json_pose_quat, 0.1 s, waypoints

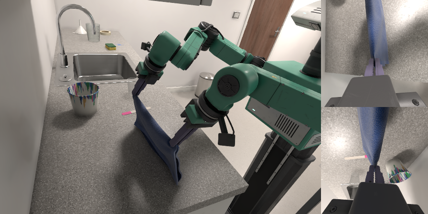R 560 -262 160, 22 -42 -88, 98 9 20, 3. L 530 20 160, 22 -32 -92, -97 -10 -20, 4. Camera 749 336 507, -38 -75 -54, -92 37 12
{"right": {"position": [0.560, -0.262, 0.160], "rotation": [0.231, 0.668, 0.703, -0.078], "gripper": 0.003}, "left": {"position": [0.530, 0.020, 0.160], "rotation": [0.043, 0.715, -0.670, 0.196], "gripper": 0.004}}

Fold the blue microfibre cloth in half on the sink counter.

{"right": {"position": [0.589, -0.258, 0.182], "rotation": [0.285, 0.665, 0.684, -0.092], "gripper": 0.002}, "left": {"position": [0.559, 0.024, 0.182], "rotation": [0.052, 0.701, -0.670, 0.239], "gripper": 0.002}}
